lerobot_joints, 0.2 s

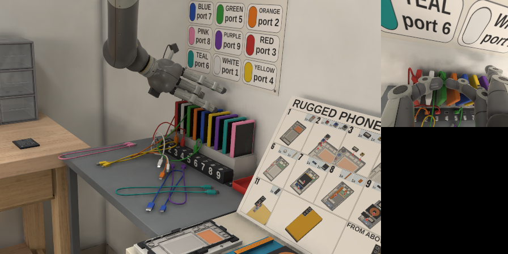R joints 32 67 42 98 55 -65 46, 814 -117 185, 75 -40 -53, -38 -91 16, 4, tips 0 -16 159, 30 101 174, 0 11 161, -30 95 176. Torso joints 916. Base. Camera -263 -810 473, 80 53 -29, 56 -83 4
{"j1.pos": 32.2, "j2.pos": 66.6, "j3.pos": 41.6, "j4.pos": 98.4, "j5.pos": 55.2, "j6.pos": -65.5, "j7.pos": 45.6, "grip.pos": 3, "thumb_x.pos": 0.0, "thumb_y.pos": -15.8, "thumb_z.pos": 159.1, "index_x.pos": 30.3, "index_y.pos": 100.6, "index_z.pos": 174.3, "middle_x.pos": 0.0, "middle_y.pos": 11.4, "middle_z.pos": 160.7, "ring_x.pos": -30.3, "ring_y.pos": 94.6, "ring_z.pos": 176.3, "t1.pos": 915.9, "forward.pos": 0.0, "left.pos": 0.0, "turn_left.pos": 0.0}

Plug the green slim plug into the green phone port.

{"j1.pos": 32.6, "j2.pos": 67.5, "j3.pos": 41.7, "j4.pos": 97.9, "j5.pos": 54.6, "j6.pos": -64.8, "j7.pos": 45.2, "grip.pos": 0, "thumb_x.pos": 0.0, "thumb_y.pos": 0.8, "thumb_z.pos": 147.9, "index_x.pos": 30.3, "index_y.pos": 100.3, "index_z.pos": 174.5, "middle_x.pos": 0.0, "middle_y.pos": -14.5, "middle_z.pos": 143.1, "ring_x.pos": -30.3, "ring_y.pos": 95.0, "ring_z.pos": 176.1, "t1.pos": 915.2, "forward.pos": 0.0, "left.pos": 0.0, "turn_left.pos": 0.0}
